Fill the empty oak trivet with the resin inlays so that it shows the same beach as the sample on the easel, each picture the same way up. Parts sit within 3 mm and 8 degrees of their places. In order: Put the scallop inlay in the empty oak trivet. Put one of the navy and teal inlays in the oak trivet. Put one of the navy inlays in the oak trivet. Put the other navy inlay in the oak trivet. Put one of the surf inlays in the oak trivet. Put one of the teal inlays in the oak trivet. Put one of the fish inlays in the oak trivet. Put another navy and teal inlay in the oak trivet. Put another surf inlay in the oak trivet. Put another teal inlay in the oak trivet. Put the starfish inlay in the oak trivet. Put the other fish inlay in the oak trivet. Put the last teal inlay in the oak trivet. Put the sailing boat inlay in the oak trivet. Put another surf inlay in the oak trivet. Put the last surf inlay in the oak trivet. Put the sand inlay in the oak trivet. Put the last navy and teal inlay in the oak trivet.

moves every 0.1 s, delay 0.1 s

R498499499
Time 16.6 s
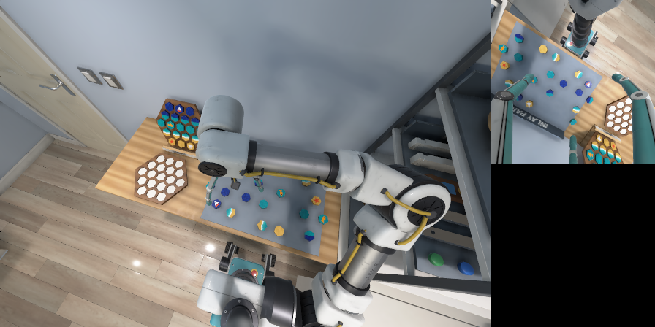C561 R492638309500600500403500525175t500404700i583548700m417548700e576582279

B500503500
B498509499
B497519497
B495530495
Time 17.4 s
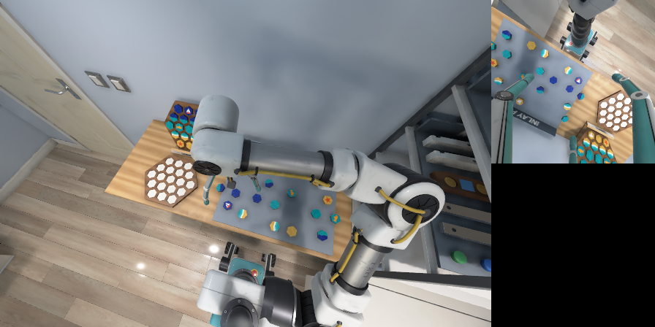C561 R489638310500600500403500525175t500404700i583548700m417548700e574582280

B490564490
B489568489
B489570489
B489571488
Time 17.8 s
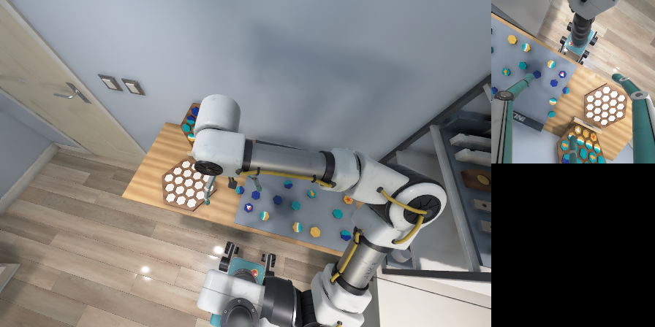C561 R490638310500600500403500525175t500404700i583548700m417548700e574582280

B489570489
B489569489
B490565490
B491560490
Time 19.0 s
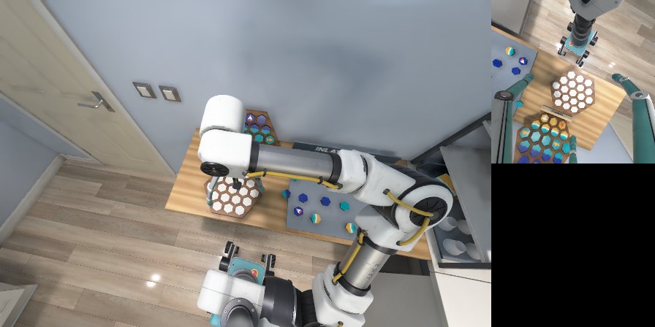C561 R494638309500600500403500525175t500404700i583548700m417548700e580582278

hold
hold
hold
hold
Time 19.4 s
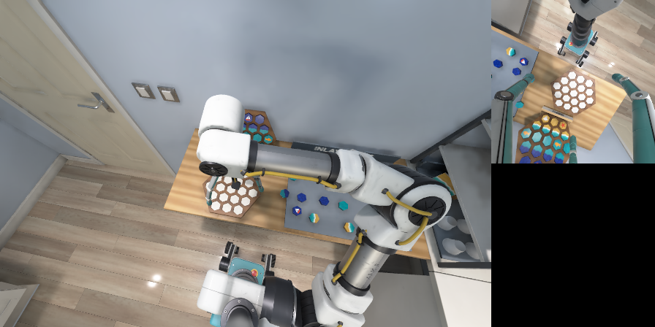C561 R492638309500600500403500525175t500404700i583548700m417548700e577582279

hold
hold
hold
R503501501500502500500t500501500i499499500m501499500
R509503503500504500500t500507500i494497500m506497500
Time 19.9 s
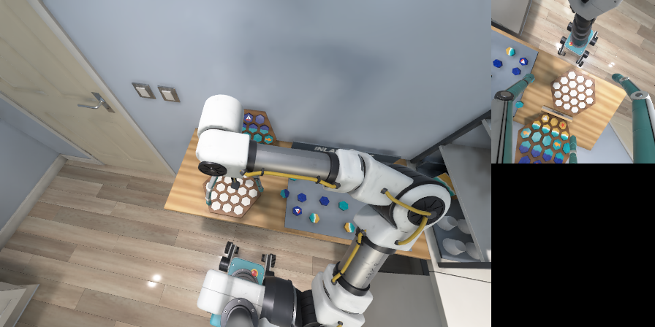C561 R492638309500600500403500525175t500404700i583548700m417548700e576582279

R518505507500507500500t500512500i490494500m510494500
R525507509500510500500t500511500i490495500m510495500
R532509512500511500500t500511500i491495500m509495500
R537512513500512500500t500511500i491495500m509495500e529508493
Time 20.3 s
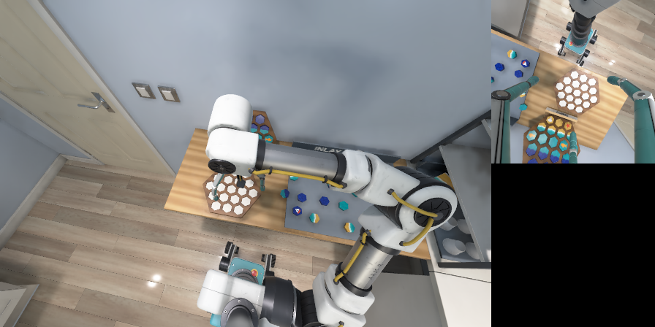C561 R497639311499600500405500532155t500416700i573542700m427542700e581583278

R540513515500512499500t500511500i491494500m509494500
R541514516500512499500t500511500i491494500m509494500
R540514516500512499500t500511500i491494500m509494500
R541515516500512500500t500511500i490495500m510495500
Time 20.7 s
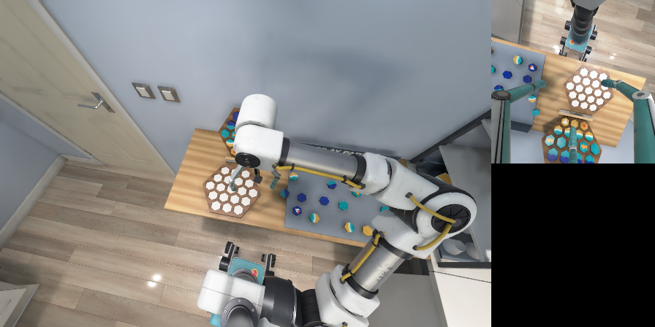C561 R510644317500600500411500545127t500431700i561535700m439535700e591587276

R541515516500512500500t500511500i490495500m510495500e529513490
R541515515501512500500t500511500i490495500m510495500
R540515515501512499500t500511500i490494500m510494500
R540515515501512499500t500512500i490494500m510494500
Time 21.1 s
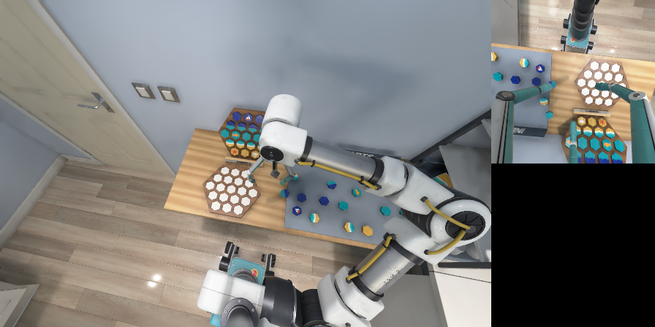C561 R524649322499600499418500557098t500446700i548528700m452528700e600591273

R540515516500512499500t500512500i490494500m510494500
R540516516500512499500t500512500i490494500m510494500
R540516516500512499500t500505500i490494500m510494500e521514491
R540516515500512499500t500506500i495497500m505497500
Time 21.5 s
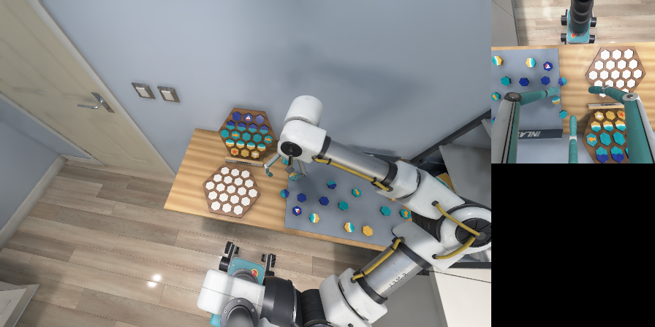C561 R540655329500600500428500569064t500463700i534520700m466520700e610597270

R540516515500512500500t500501500i499499500m501499500
R540516515500512500500t500513498i487492497m513492497
R541516516500512500500t500502500i498499500m502499500
R540516516500512499500t500499500
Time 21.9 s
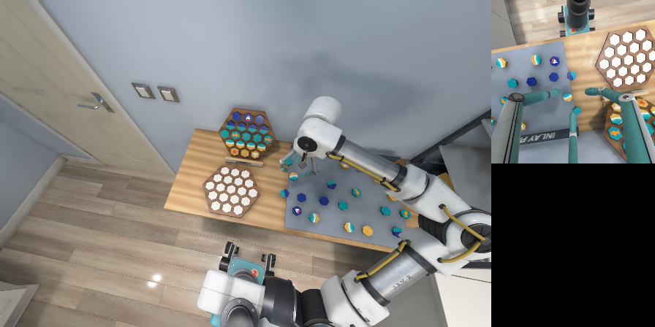C561 R552660333499600499437500578050t500469699i528516699m472516699e615601268

R540517515501512499500i505503501m495503501e515514493
R540517515501512499500e514513493
R540517515501512499500e513513493
R540517515500512499500e512515496
